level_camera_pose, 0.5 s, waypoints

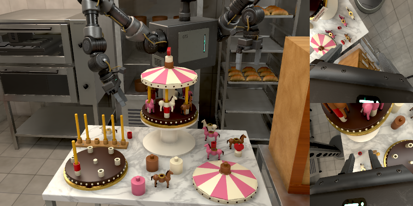R -152 549 1273, 48 88 -3, -6 0 -100, 42. L 405 392 1301, 0 100 0, 83 0 56, 110. Base. Camera 755, -1 40 92, 100 2 0
R462637568548588497494500400042 L601598575500600500583500556110 B500500500

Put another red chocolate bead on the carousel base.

R465676575550587500500500400042
